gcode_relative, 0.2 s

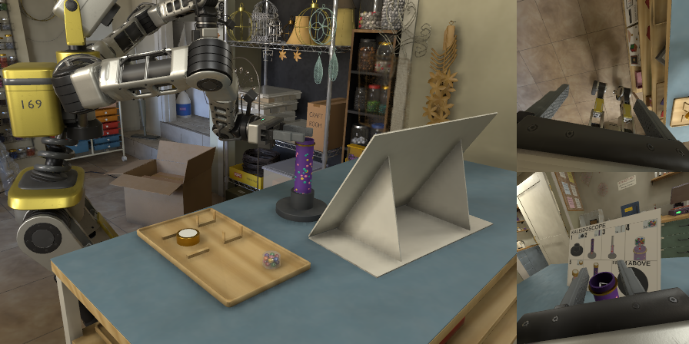R 534 -302 200, 73 -68 0, -68 -73 -1, 49. L 404 169 313, 0 0 -100, 0 -100 0, 110. Base. Camera 119 -1213 441, 30 90 -32, 95 -31 2

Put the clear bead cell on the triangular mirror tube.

T1 G91 G1 X-3.1 Y2.6 Z2.0
